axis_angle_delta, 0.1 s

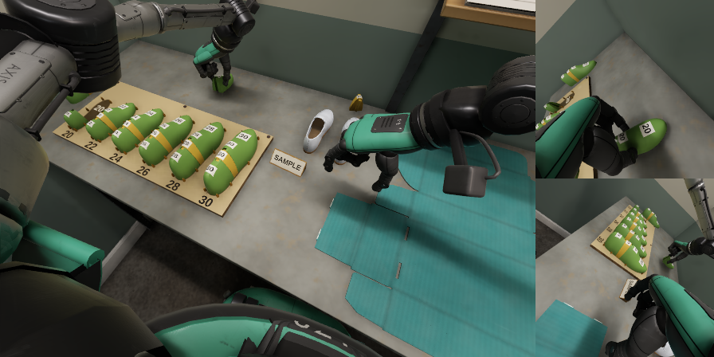R 380 -21 109, -1 0 -100, 17 99 0, 47, tips 15 4 124, 15 89 126, 6 44 74, -10 40 66, -21 39 59. L 647 389 29, 0 0 -100, -9 -100 0, 14, tips 15 -26 124, 16 -66 125, 7 -43 66, -9 -40 59, -21 -40 54. Base. Head 20 51. Camera 126 27 464, 48 22 -85, 34 -94 -4

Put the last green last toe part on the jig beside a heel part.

right position: -0.1 0.0 0.0; gripper: 4.7; thumb: 0.0 0.0 0.0; index: 0.0 0.0 0.0; middle: 0.0 0.0 0.0; ring: 0.0 0.0 0.0; little: 0.1 0.0 0.0
left position: -0.3 0.4 3.8; rotation: -0.27 -0.82 0.50 0.1; gripper: 0.0; thumb: 0.2 -2.3 -0.7; index: 0.3 2.2 -0.8; middle: 0.0 0.0 -0.3; ring: -0.1 -0.1 -0.2; little: 0.0 -0.1 -0.2
base: 0.0 0.0 0.0
head: 0.0 -0.1
